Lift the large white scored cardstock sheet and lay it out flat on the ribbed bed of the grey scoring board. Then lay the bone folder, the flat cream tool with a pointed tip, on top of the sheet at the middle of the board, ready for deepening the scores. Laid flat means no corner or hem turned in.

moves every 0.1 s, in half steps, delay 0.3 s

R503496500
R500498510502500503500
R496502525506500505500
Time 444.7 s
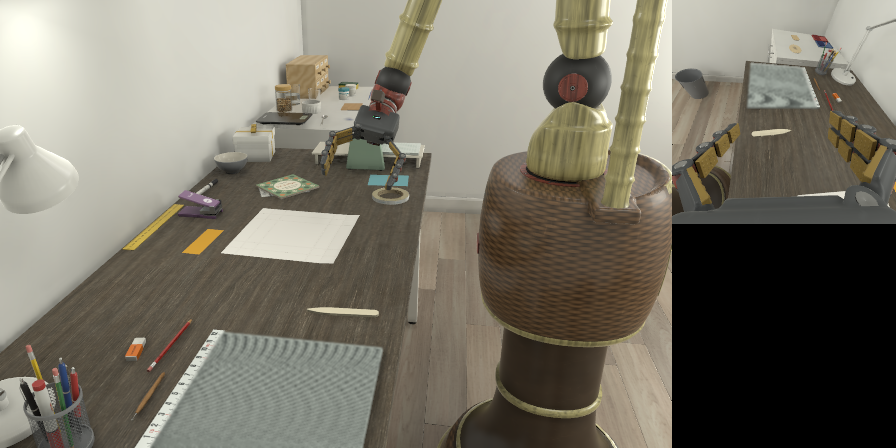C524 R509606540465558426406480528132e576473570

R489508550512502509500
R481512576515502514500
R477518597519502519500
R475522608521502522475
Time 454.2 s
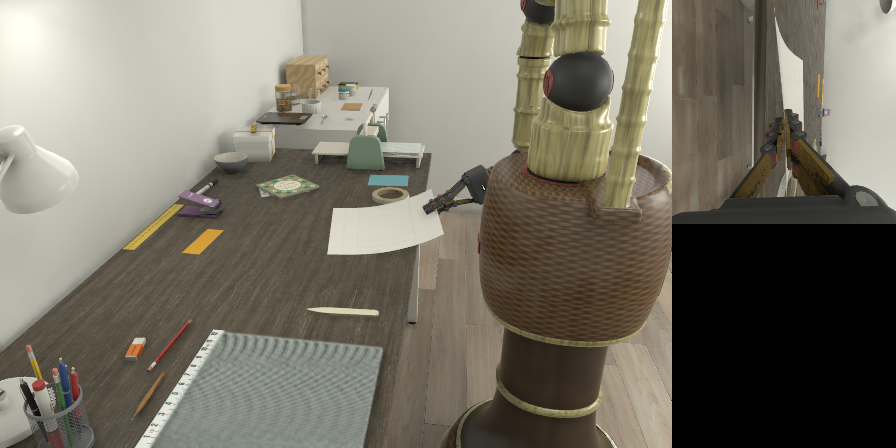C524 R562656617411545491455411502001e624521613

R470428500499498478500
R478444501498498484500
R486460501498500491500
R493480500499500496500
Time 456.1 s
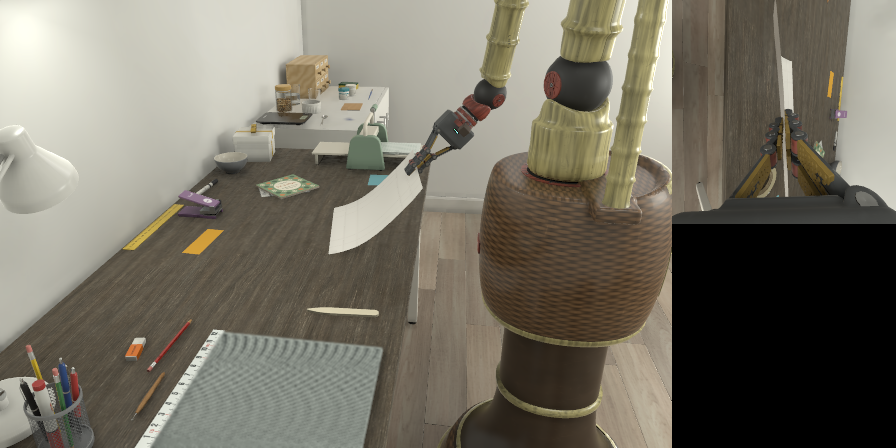C524 R546627617431571490428431504001e607480586

R438394501499500488500
R455388496500498493500
R465390476499494498500
R466402450498490501500
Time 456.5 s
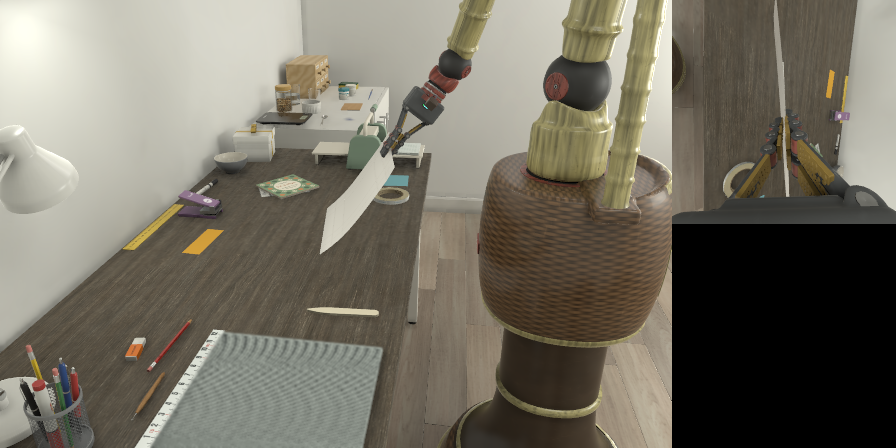C524 R531613618440579490420440504001e602470578

R466438416498482501500
R463474388498476501500
R463498376498474501500
R464502373498472501500
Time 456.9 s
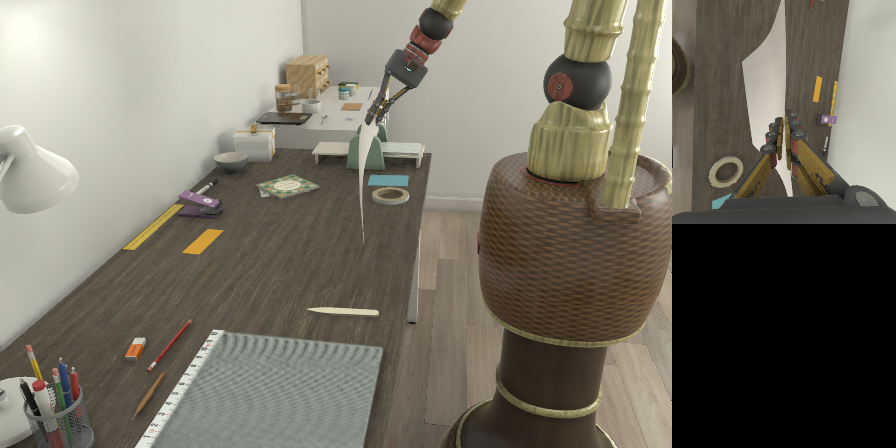C524 R520589611443581487418443499001e607457563

R468502372498472501500
R468500375498472501500
R468500375498472501500
R468500375497472502500
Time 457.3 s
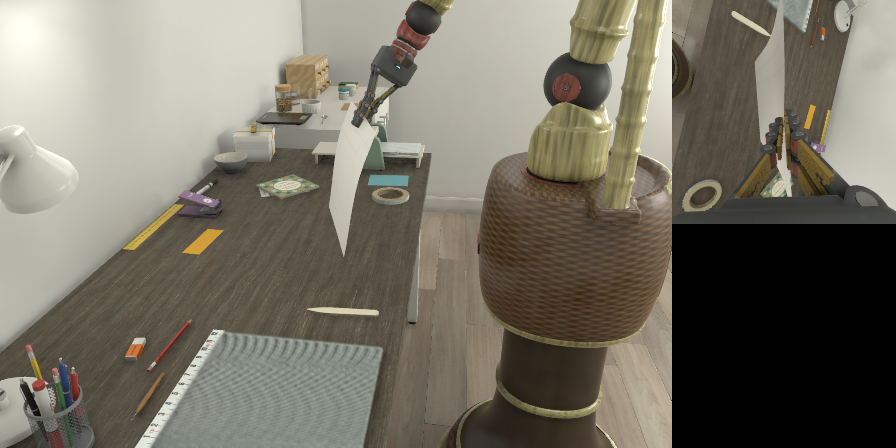C524 R512588584447582477419443484001e607457556

R468500375497472502500
R466500376498472501500e462504488
R466500376498472501500e456504488
R466502376496474501500e452508486
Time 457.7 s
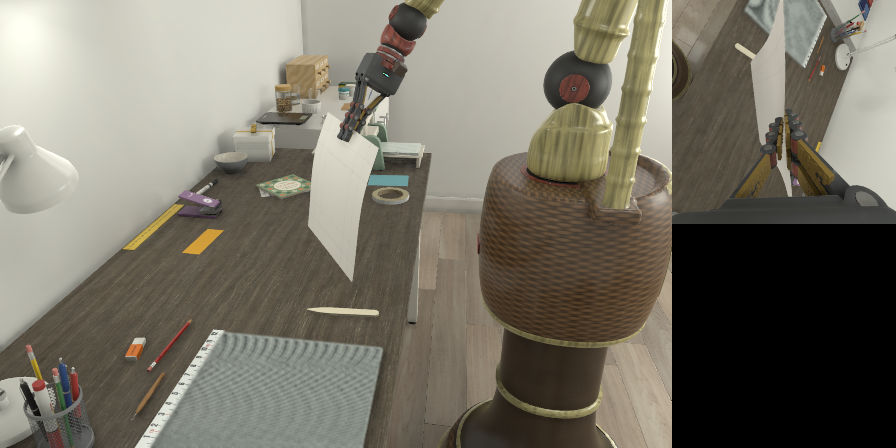C524 R505588561452582468423443470001e605457553

R468502375496474501500e449514481
R467500378498472501500e446514477
R467498378498472501500e444516474
R468500379497472502500e440520469
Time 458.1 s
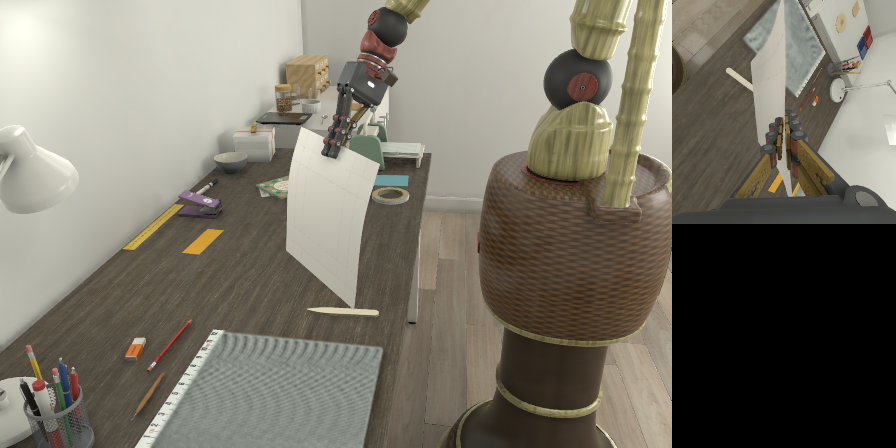C524 R497589530460582458431443454001e595458549

R470500381496474501500
R468500382497474500500
R468500382498474501500
R468500382497474502500
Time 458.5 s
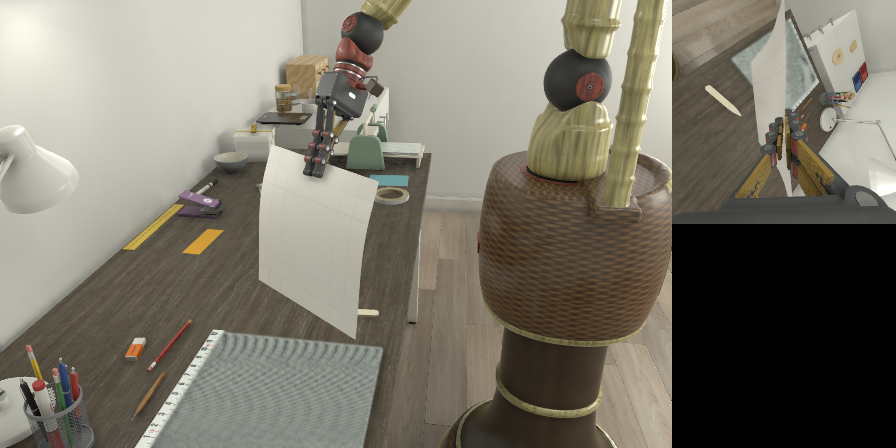C524 R490589507468582452441443443001e587460544

R469500384497474502500
R469500386498474501500
R470502388497474500500
R470500388496476501500
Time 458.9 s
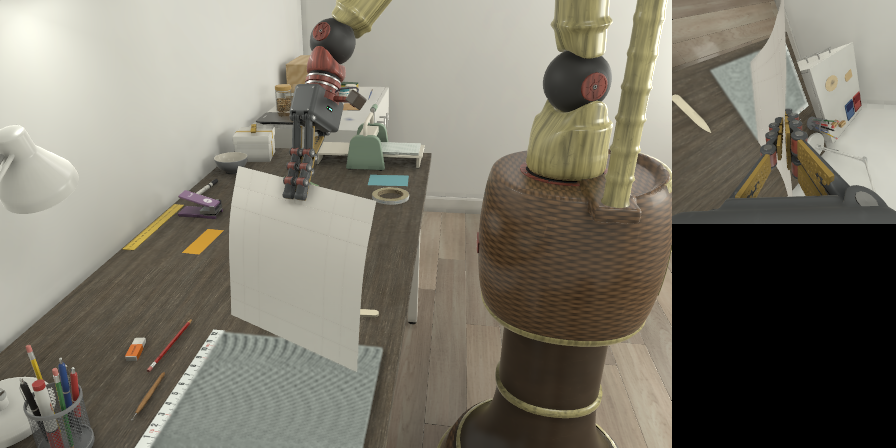C524 R481590478479582446454443431001e572466533

R470500388497476502500
R470500388498476501500
R472506391498476501500
R475514402498478501500
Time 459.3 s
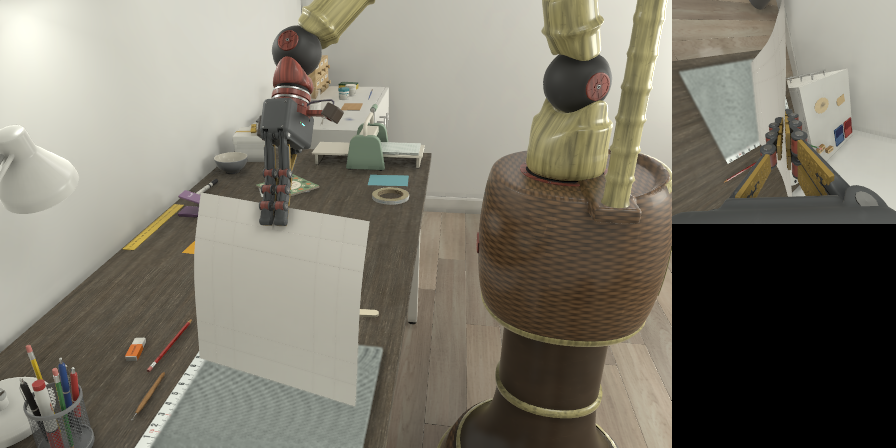C524 R474590453490582443467443424001e561474522

R482534431496482501500
R490550470496490501500
R504552522
R515542564498498501500
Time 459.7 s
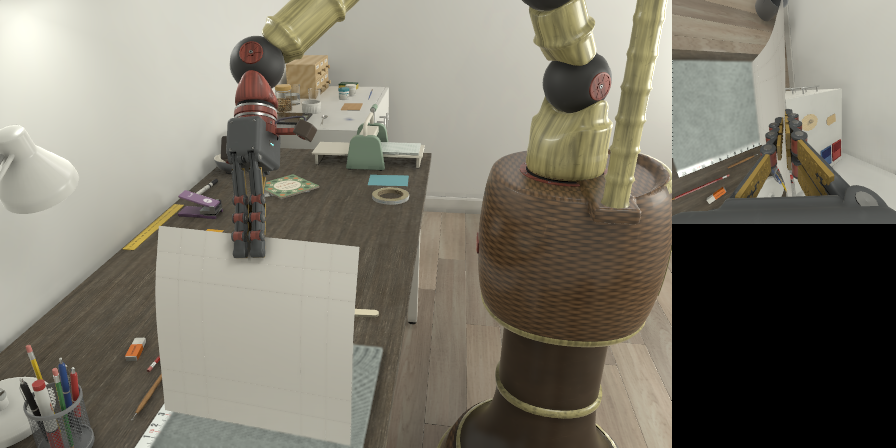C524 R468593430500582443481444420001e550485510

R520538585
R520538587497500502500
R517546584494500502500
R518552581494500502500
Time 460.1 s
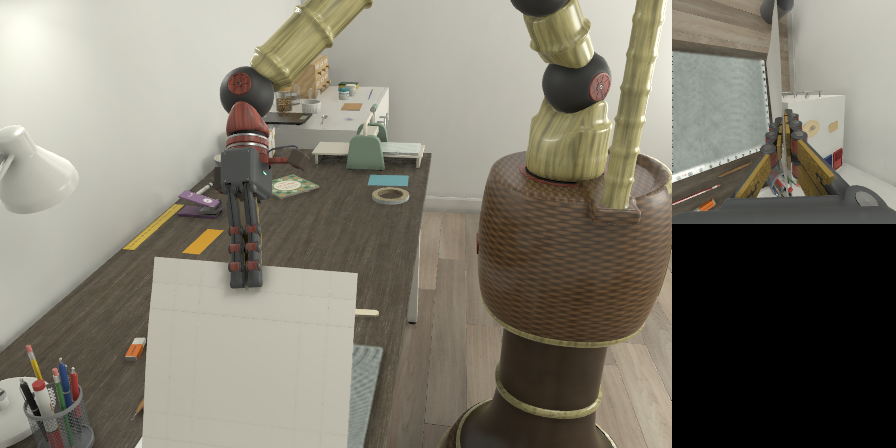C524 R469603436502581442483443420001e548488514

R517560577491500502500
R518562571488500501500
R518570569485498503500
R515572561479500505500
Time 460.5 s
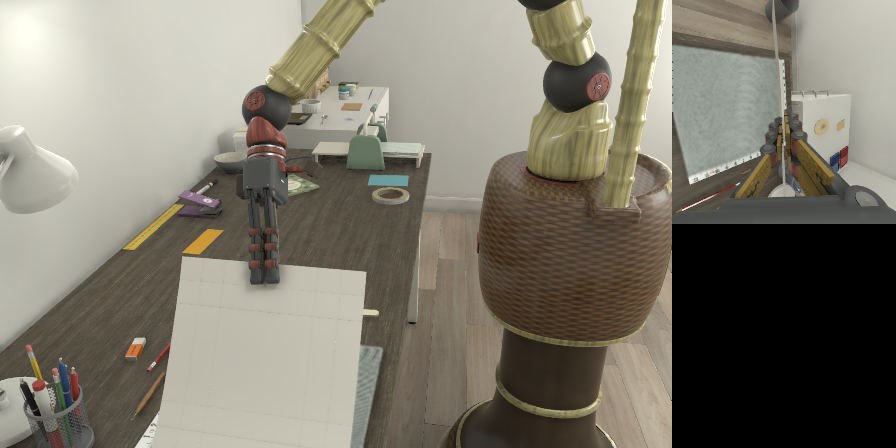C524 R472614454500578438484439423001e546490523

R513576555476500505500e452572540
R511578549475500506500e448582541
R511578542473500507500
R512576536472500506500
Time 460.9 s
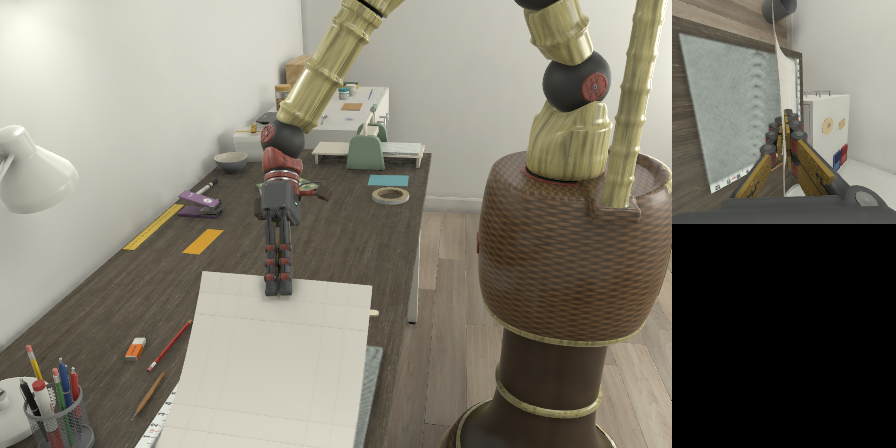C524 R475630468499569428485428432001e539501531

R509566528473500507500
R508564524476500508500
R506556518479502505500
R505550514482502503500
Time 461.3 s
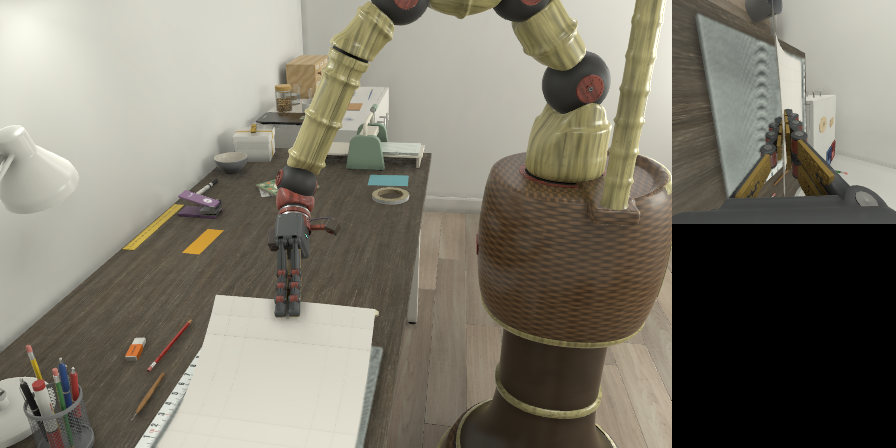C524 R476645475497555417488417445001e532516538

R507544512485500503500
R505534511488500504500
R502518506492500503500
hold
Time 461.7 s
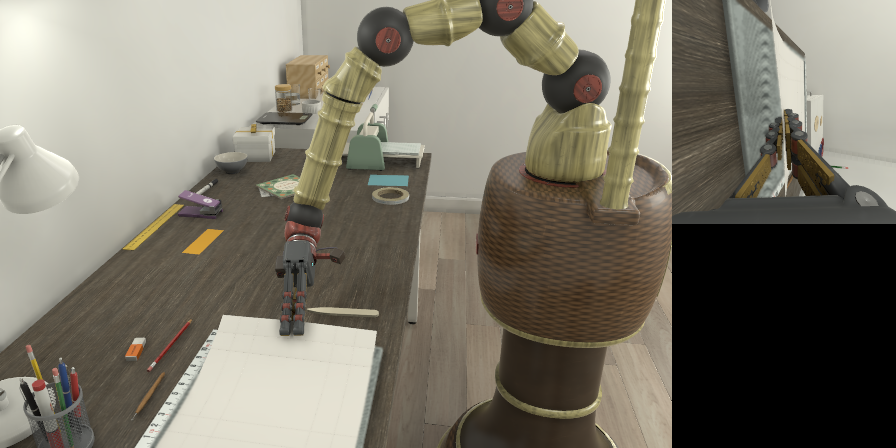C524 R477660480495540408492408461001e525539545

R501496502500502500500
R504496502500502500500
hold
hold
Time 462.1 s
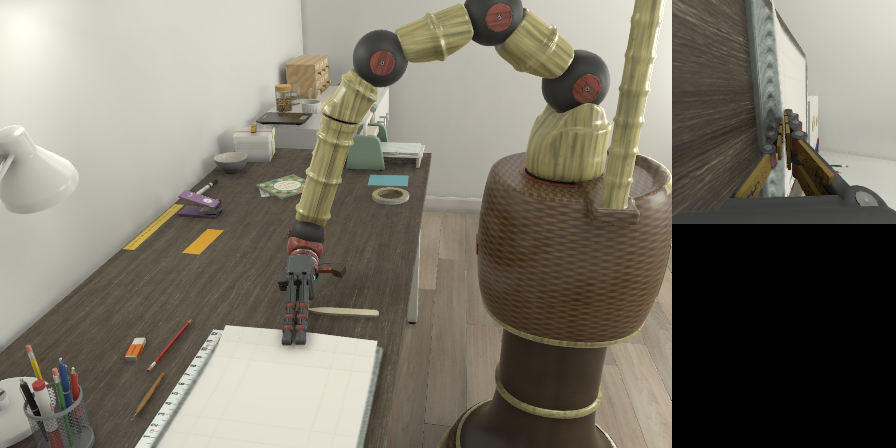C524 R477664480494535407493406465001e524543546

R499494498
R499492498500498500515
hold
hold
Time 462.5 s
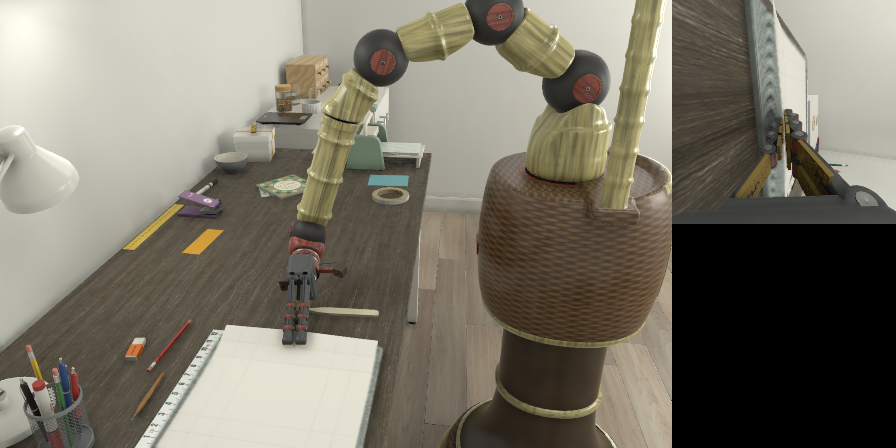C524 R478664481494535407493407465001e524543546

hold
hold
hold
R501496502
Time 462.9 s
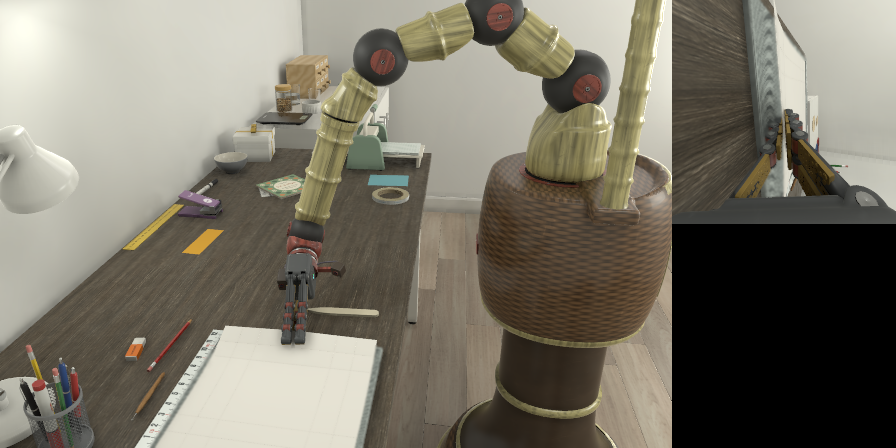C524 R477664480495535407493407465006e524543546

R504494509
R506492518
R508492531
R510490540
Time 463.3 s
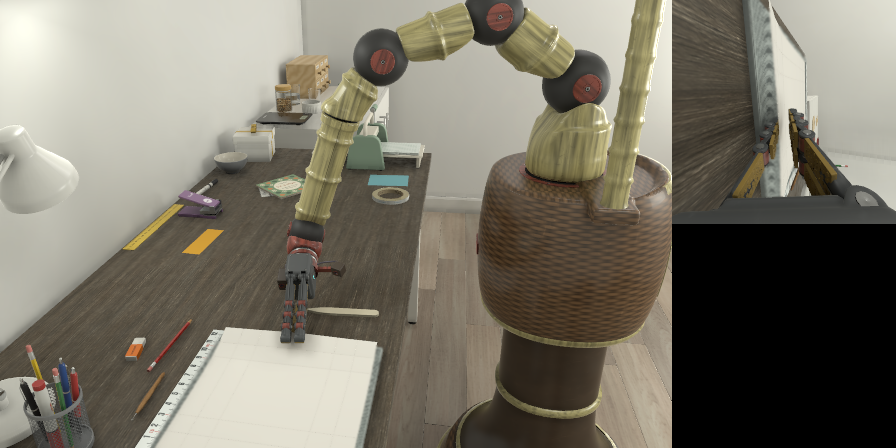C524 R477663480495535407493407465016e524543546

R510488545
R509484543
R510472535
R509460526500500497500
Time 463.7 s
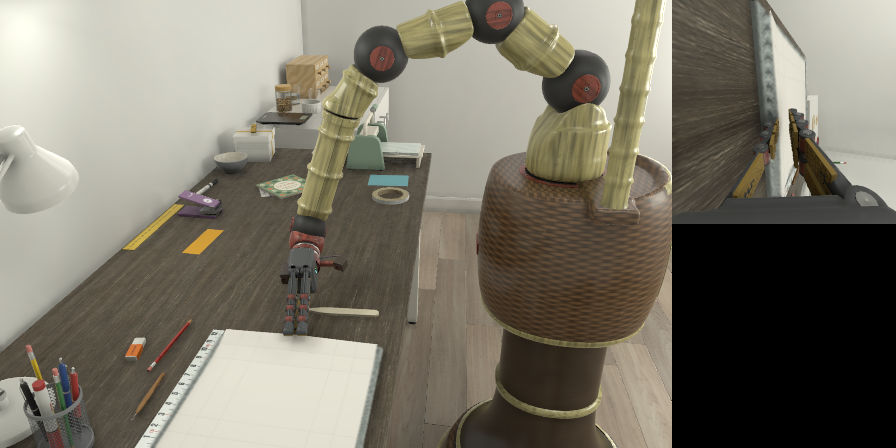C524 R479662487494535407493407465016e525541552

R506462515505504486500
R506474508509510471500
R506478505512518456500
R510476507517524445500
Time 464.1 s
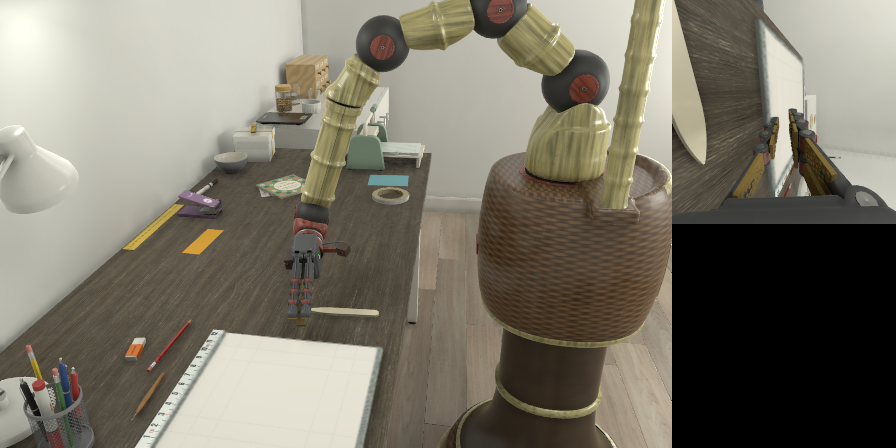C524 R480656494495536407491407465016e527534555

R513472508521528440500
R514470509523530436500
R515470511524532438500
R515474511526536441500
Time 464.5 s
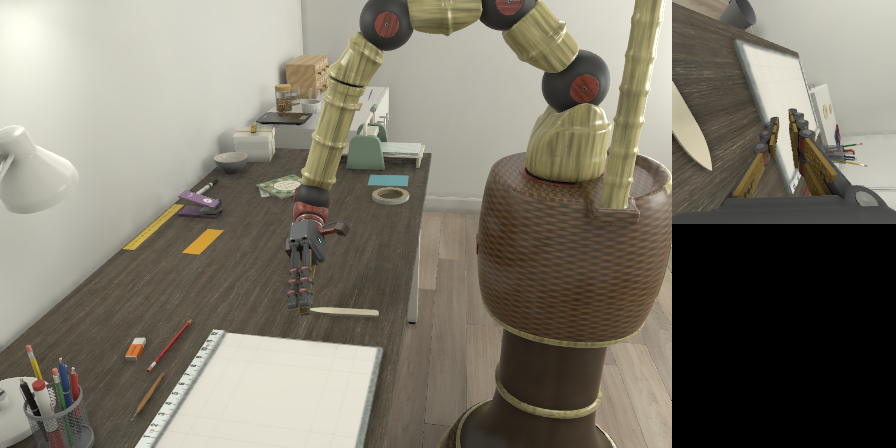C524 R482652496495548412454421459016e529521553

R518476511529540444500
R519478513531544448500
R522482516532548452500
R525486517532550456515
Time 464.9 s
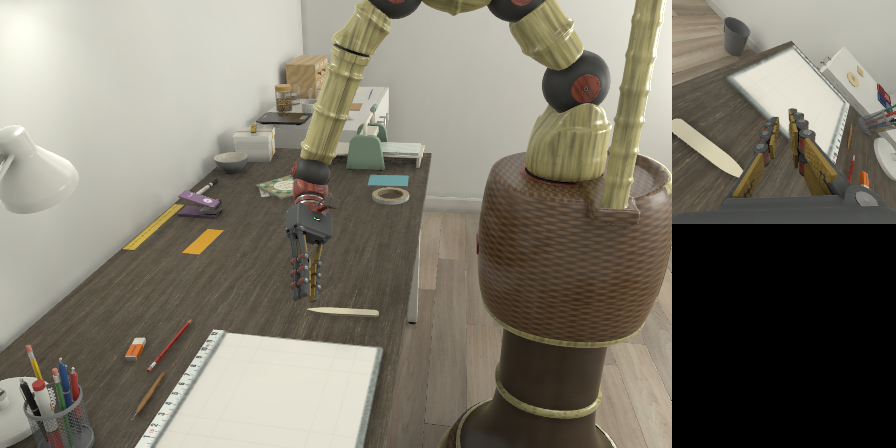C524 R484647497499562422420453463016e532510550

R526490518534554462500
R525492517534558468500
R526496518531562472500
R526500518531566478525
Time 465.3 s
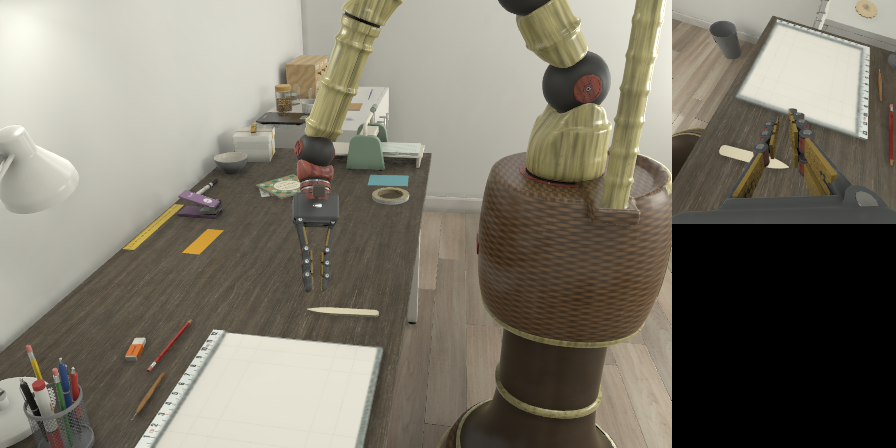C524 R489644501500581442400496495016e540493543

R525504517528568484500
R525508517526568491500
R525512517523570498500
R522514516520572503500
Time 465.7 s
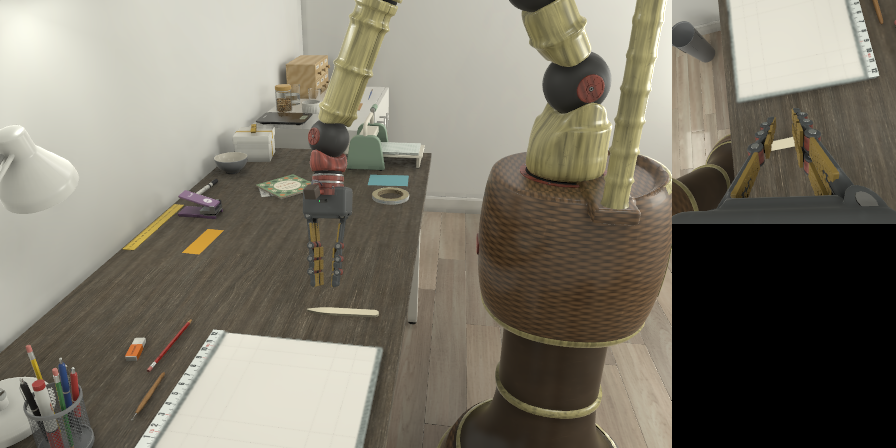C524 R494644505494593464410510542034e546485535

R521516515516574508500
R519518513513572515500
R518518511509562518500
R515516511505550521500
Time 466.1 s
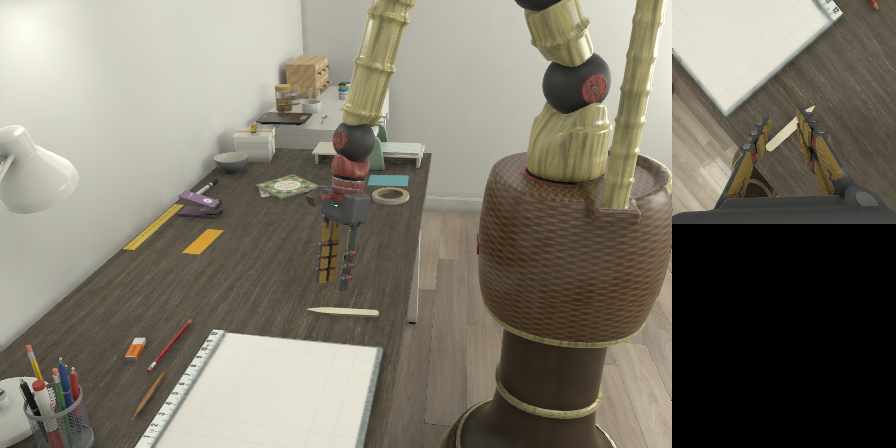C524 R498647508481597486445501583042e550482526

R512516509504546522500
R508520507505542526500
R506520505505536531500e525550469
R505516504505524526500
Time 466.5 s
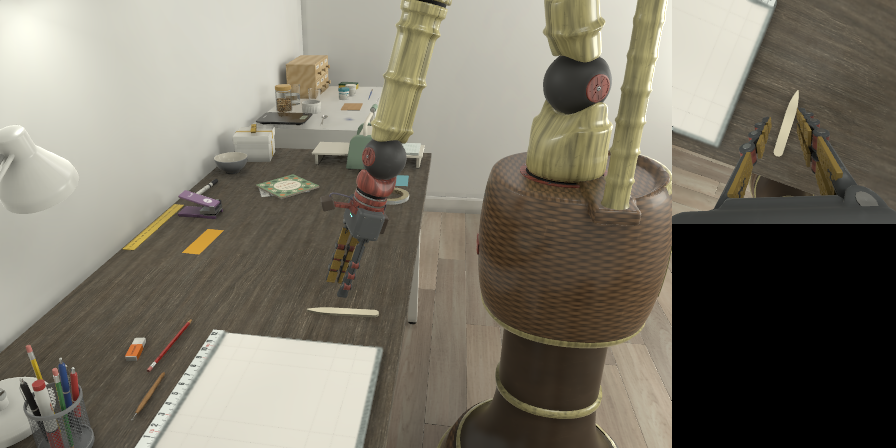C524 R501651510465594504486491599042e563490522

R504510502503514518500
R502502503502508509500
hold
hold
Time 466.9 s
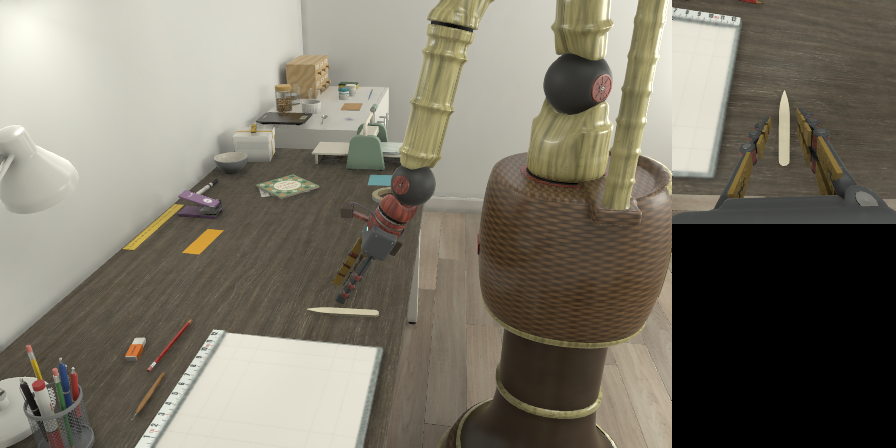C524 R502655511452586516510488599042e568497517

hold
hold
hold
R502498503
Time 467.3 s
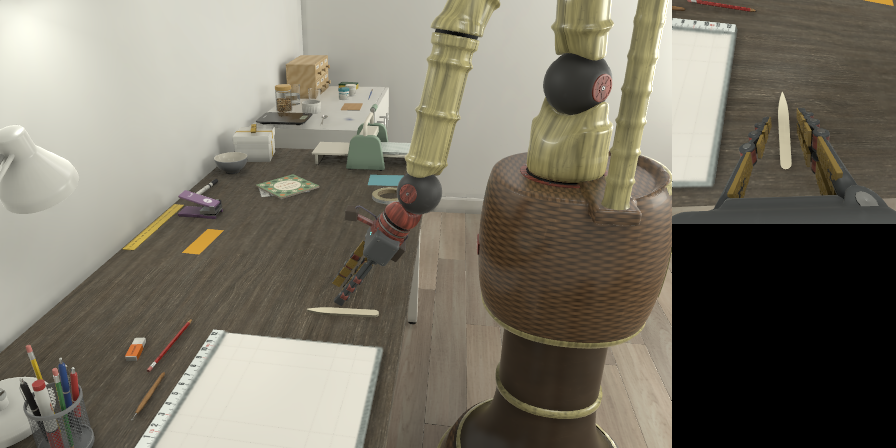C524 R502656511449584518514487598042e568499516

hold
R502498503
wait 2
R502498503
R505512504
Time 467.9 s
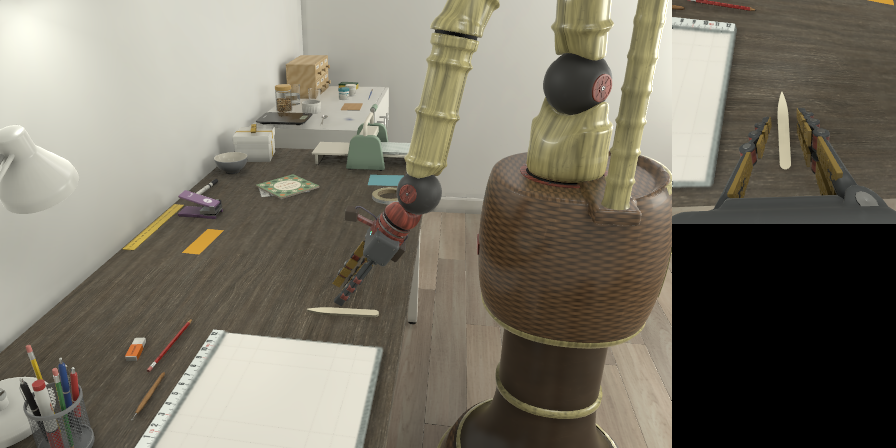C524 R502656512449584518514487598042e568499516

R507528502500498500500
R507536502
R504534502498498501500
R504528502
R504518502
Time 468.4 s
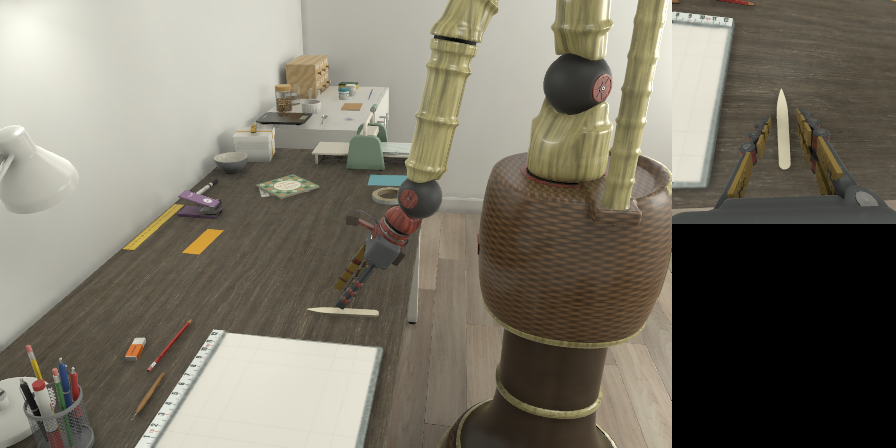C524 R503660512449584518514487598042e567502516

R503506500
R503506500
hold
hold
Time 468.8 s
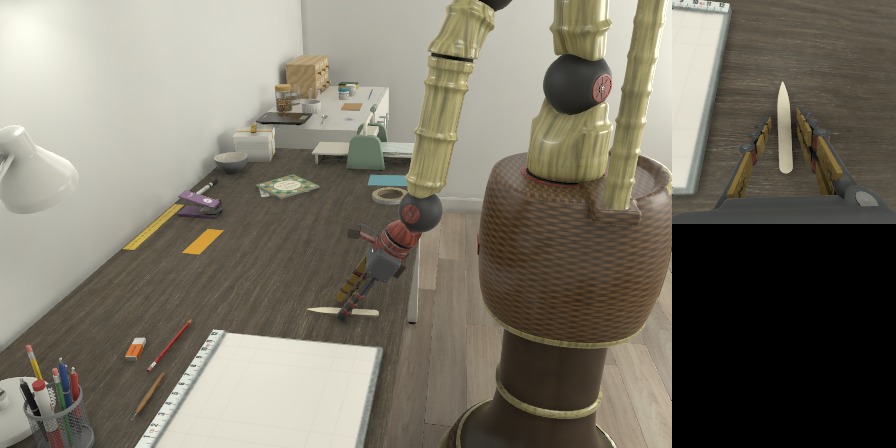C524 R503666512449584518513487598042e566508515

R504502502497500500471
R504500502499500498500
R503500500502500499500
R503500500504500499500
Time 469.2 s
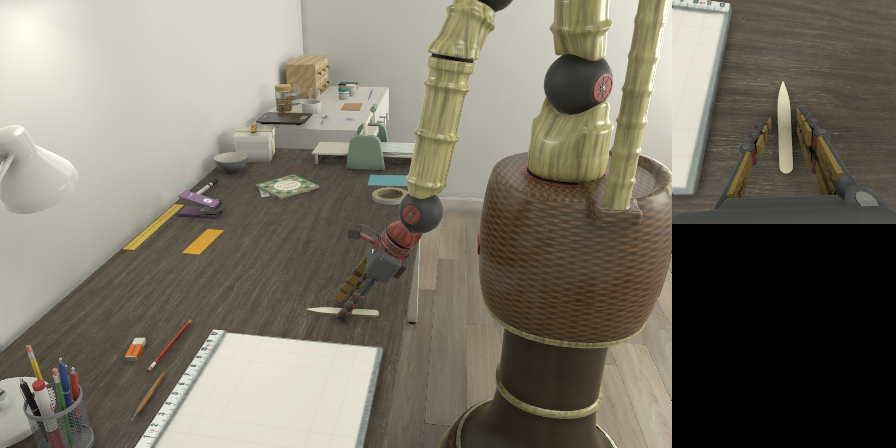C524 R503666512449584518513487598042e566508515

R503502500507500500500
R502502496507500500500
R501502494
R500500497
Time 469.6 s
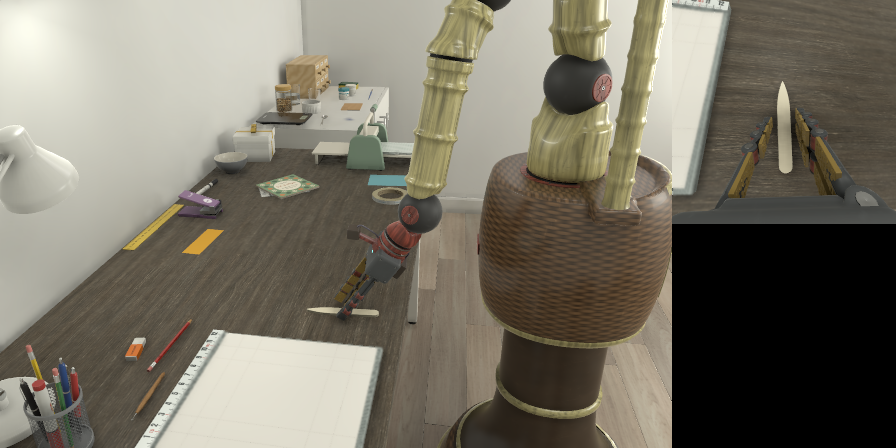C524 R503666512449584521513484598031e564508513

R501488502
R501472502497500500491
R500450500
R503440500
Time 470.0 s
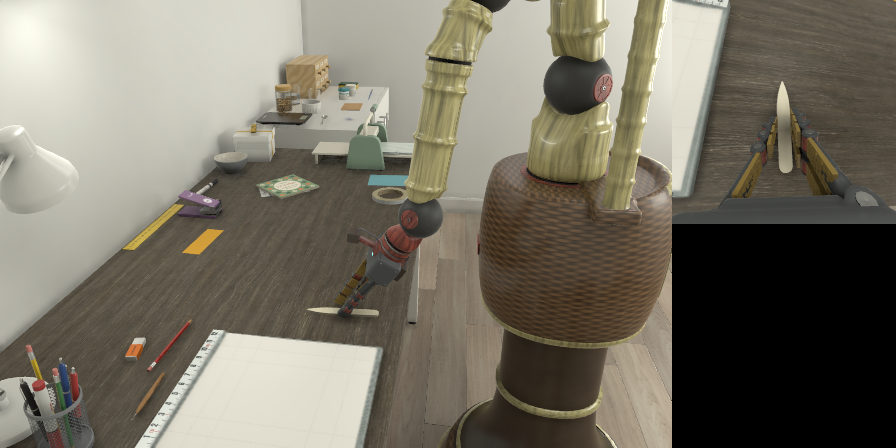C524 R503666512449583523513480597021e564508511

R504446502
R502462503
R501480502
hold
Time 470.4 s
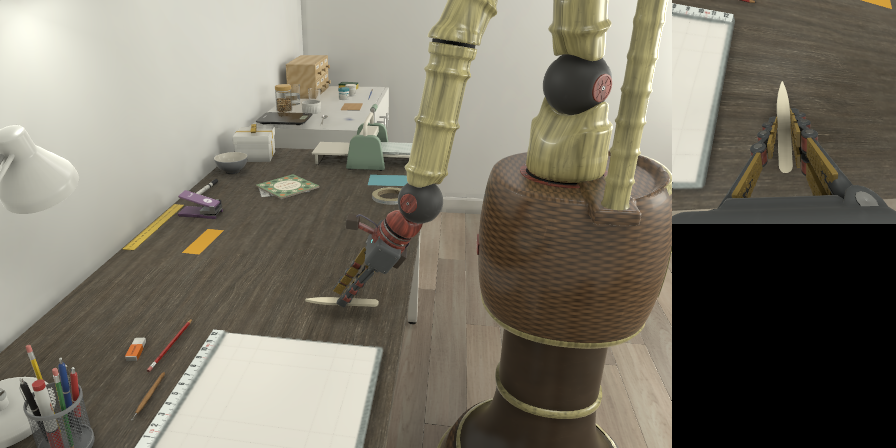C524 R503656512450584522512482598020e568498514

hold
R501496502
hold
hold
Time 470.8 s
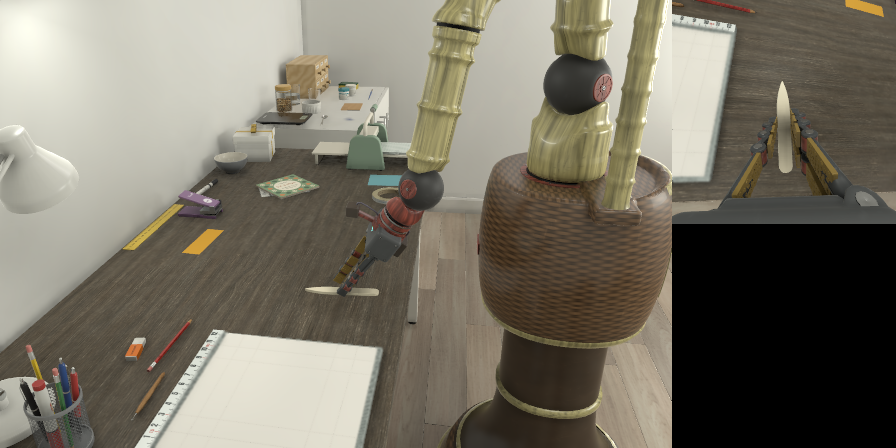C524 R503653512450584522513481597020e568496514

hold
R495494486
R485492466
R475488442500502500500
R465486422500504500500
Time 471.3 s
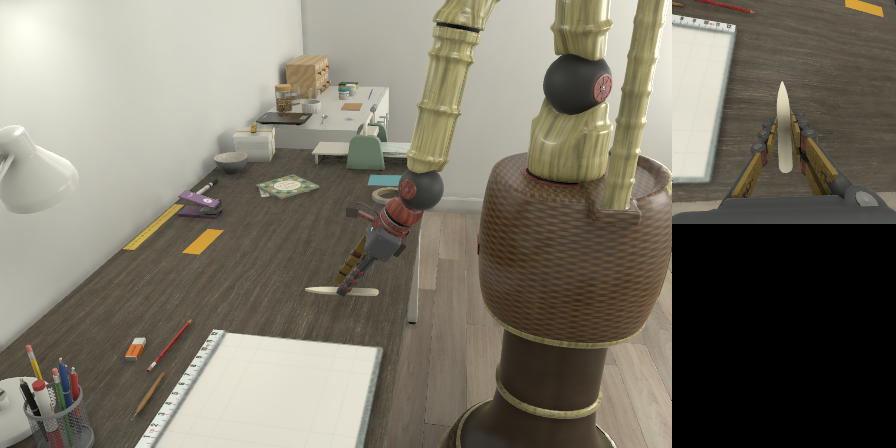C524 R502652511450583522512482597020e568496514

R458484409500504500500
R456486406500502500500
R456488406498502501500
R456492406498502501500
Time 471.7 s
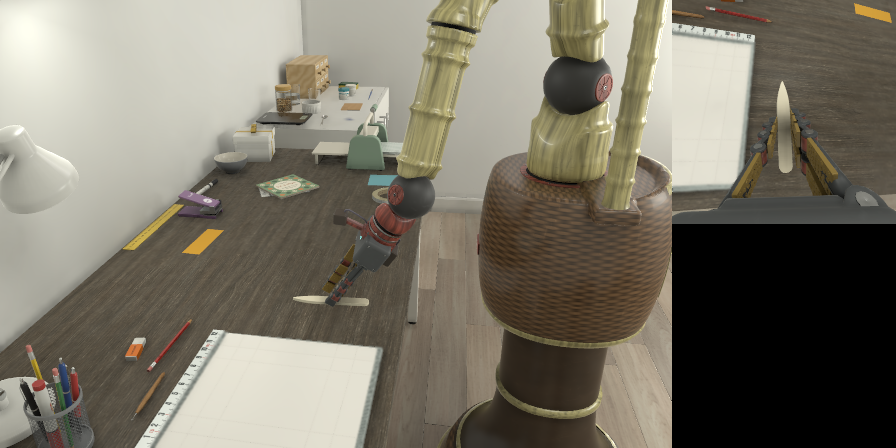C524 R495650495451583524515481597020e564497503

R457494405498502501500
R456498403498502501500
R456504403498502501500
R457508408498502501500
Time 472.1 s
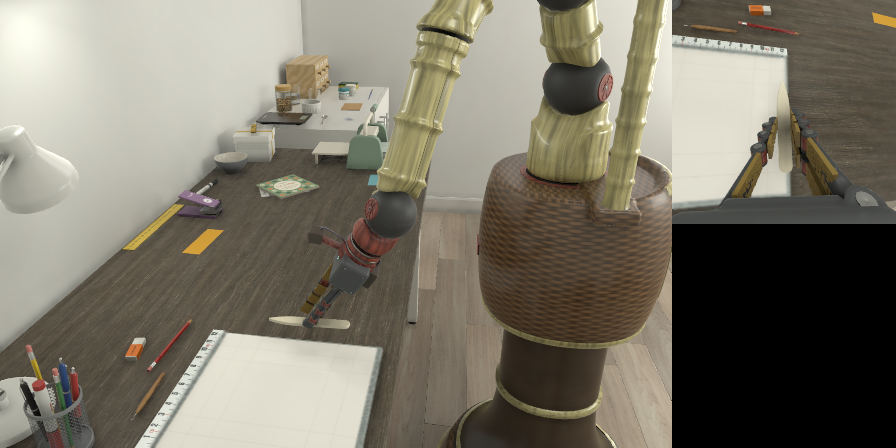C524 R484649474451583525517481597020e559501492

R459512411498502501500
R464518420
R475534446498500501500
R488544474
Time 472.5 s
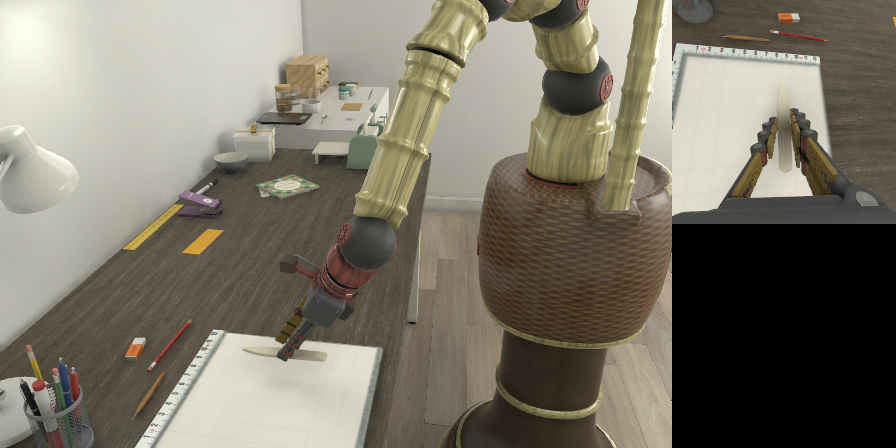C524 R474652453452583527519481596020e555511481

R496540495
R501524502
R504510505
hold
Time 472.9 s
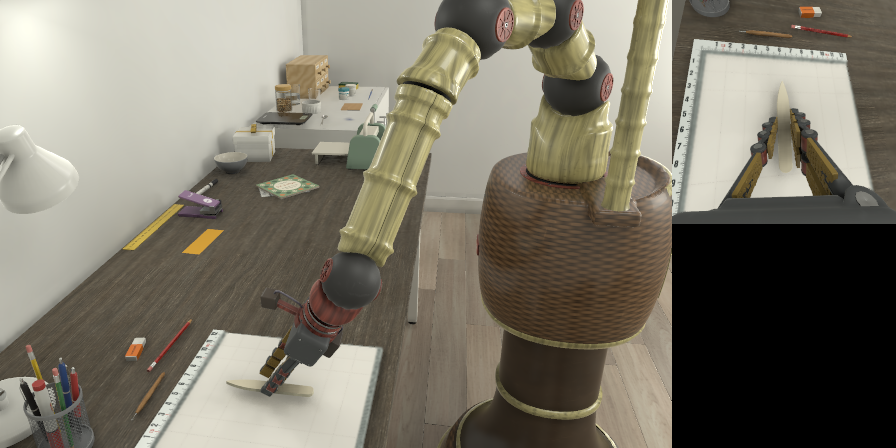C524 R470661444452583527520481596020e552522475

hold
hold
hold
hold
hold
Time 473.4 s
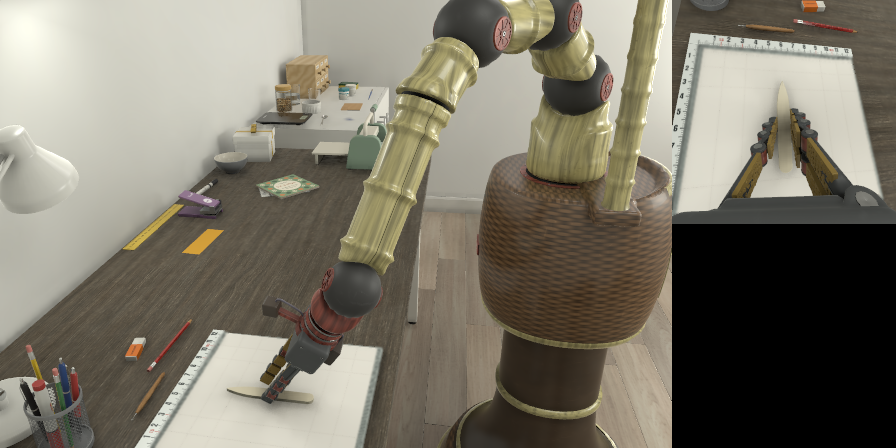C524 R471663445451583526519481596020e552523475

R501494502
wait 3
R502496503500500500510
R502496503500500500509
hold
R503494500
hold
hold
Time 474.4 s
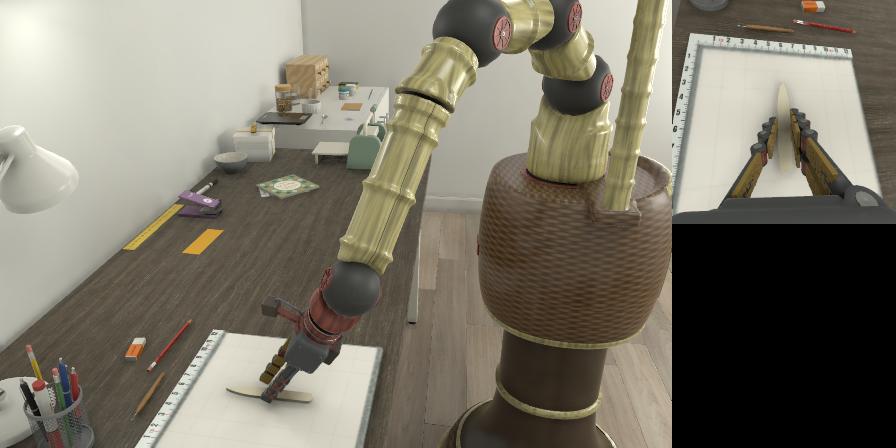C524 R470662445452583526519481596021e552523475

hold
hold
R504484502
R504462502
R515442494500500500504
